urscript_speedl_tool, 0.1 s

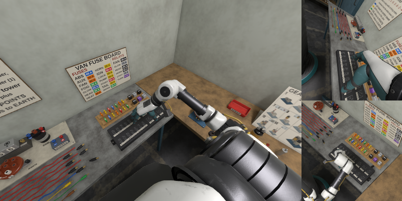R -31 536 340, 0 100 0, -100 0 -10, 96, tips 15 -12 123, 21 106 124, 4 106 125, -13 107 122, -28 104 102. Base. Head -34 48. Camera 729, 0 75 67, 100 0 0

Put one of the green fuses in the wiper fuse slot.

speedl(in_tool([0.006, 0.006, -0.002, 0.00, 0.00, 0.00]), a=5)
rq_move(0)
set_thumb([0.000, 0.000, 0.000])
set_index([0.000, 0.000, 0.000])
set_middle([0.000, 0.000, 0.000])
set_ring([0.000, 0.000, 0.000])
set_little([0.000, 0.000, 0.000])
set_base([0.000, -0.037, 0.11])
set_head([0.00, 0.00])
